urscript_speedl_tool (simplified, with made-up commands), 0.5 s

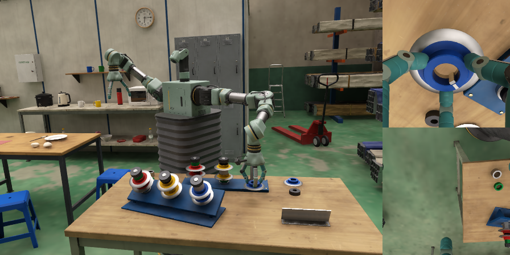R -477 185 1871, 0 100 0, 70 0 -72, 142, tips 0 -82 147, 71 41 147, -71 41 147. L 263 552 1283, 0 100 0, -82 0 57, 45, tips 0 30 145, 26 -15 145, -26 -15 145. Base. Camera 647, -1 21 98, 100 5 0

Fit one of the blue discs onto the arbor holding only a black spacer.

right: speedl(in_tool([0.000, -0.001, 0.000, 0.00, 0.00, 0.00]), a=5)
right: rq_move(0)
right: set_thumb([0.000, 0.000, 0.000])
right: set_index([0.000, 0.000, 0.000])
right: set_middle([0.000, 0.000, 0.000])
left: speedl(in_tool([-0.186, 0.076, -0.167, 0.01, -0.01, -0.41]), a=5)
left: rq_move(202)
left: set_thumb([0.000, 0.000, 0.000])
left: set_index([0.000, 0.000, 0.000])
left: set_middle([0.000, 0.000, 0.000])
set_base([0.000, 0.000, 0.000])
